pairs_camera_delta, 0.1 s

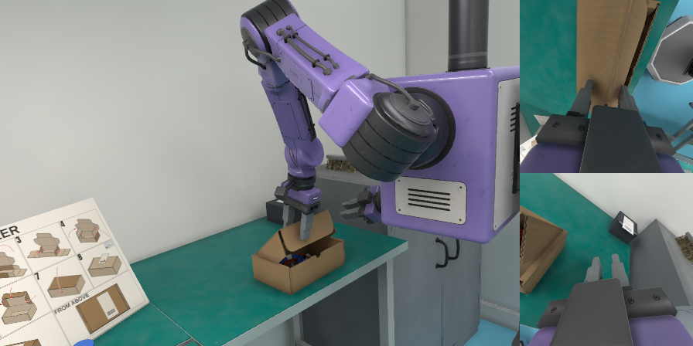R 259 112 1196, -59 25 77, 33 -80 51, 22. L 94 145 1032, -5 93 37, 67 30 -67, 48. Base. Camera 504, -9 -97 -21

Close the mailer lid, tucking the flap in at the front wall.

R: position x=-8 y=+0 z=+22 rotation rx=+3.5 ry=-0.8 rz=-3.5 grip=+1 | L: position x=+3 y=+8 z=-1 rotation rx=+2.8 ry=-0.8 rz=+2.8 grip=-2 | base forward=+0 left=+0 turn_left=+0.0
